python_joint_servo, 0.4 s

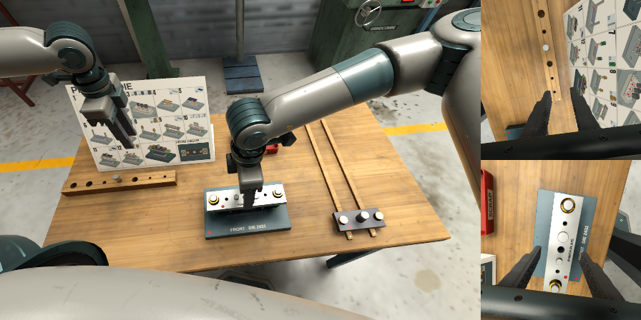R joints 93 6 -107 123 -97 75 9, 384 54 151, 0 0 -100, -95 -31 0, 76. L joints 107 74 -114 127 89 -81 -20, 450 401 209, -1 0 -100, 95 31 -1, 36. Torso joints 856. Base. Head 12 56. Camera 125 17 688, 55 11 -83, 20 -98 0
right.servo_j([1.624, 0.100, -1.862, 2.141, -1.687, 1.301, 0.162])
right.gripper.move(0.076)
left.servo_j([1.863, 1.285, -1.982, 2.212, 1.560, -1.420, -0.341])
left.gripper.move(0.036)
torso.move(0.856)
base.move(0.000, 0.000, 0.000)
head.move(0.201, 0.977)

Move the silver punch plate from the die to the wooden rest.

right.servo_j([1.594, 0.100, -1.891, 2.130, -1.727, 1.290, 0.162])
left.servo_j([1.863, 1.284, -1.982, 2.213, 1.560, -1.420, -0.339])
